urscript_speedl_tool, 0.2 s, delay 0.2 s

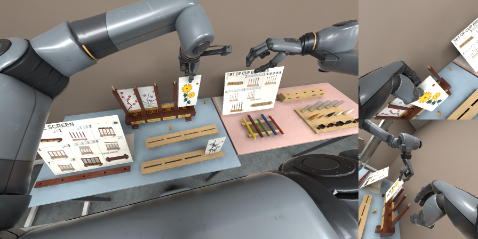R 299 270 450, -47 87 15, -83 -49 27, 31, tips 17 23 124, 26 70 124, 6 70 124, -13 40 67. L 44 306 424, 0 100 0, 9 0 -100, 0, tips 18 -38 123, 24 -54 124, 6 -52 124, -14 -43 56. Base. Head -12 55. Camera 723, 0 82 57, 100 0 0

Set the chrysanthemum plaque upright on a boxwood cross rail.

speedl(in_tool([0.000, 0.000, 0.000, 0.00, 0.00, 0.00]), a=5) # right
rq_move(174) # right
set_thumb([0.000, 0.000, 0.000]) # right
set_index([0.000, 0.000, 0.000]) # right
set_middle([0.000, 0.000, 0.000]) # right
set_ring([0.000, 0.000, 0.000]) # right
speedl(in_tool([0.004, -0.197, -0.119, 0.03, 0.04, -0.06]), a=5) # left
rq_move(255) # left
set_thumb([-0.008, 0.001, -0.004]) # left
set_index([0.000, 0.005, 0.001]) # left
set_middle([0.000, 0.000, 0.000]) # left
set_ring([0.000, 0.000, 0.000]) # left
set_base([0.000, 0.000, 0.00])
set_head([0.00, 0.00])
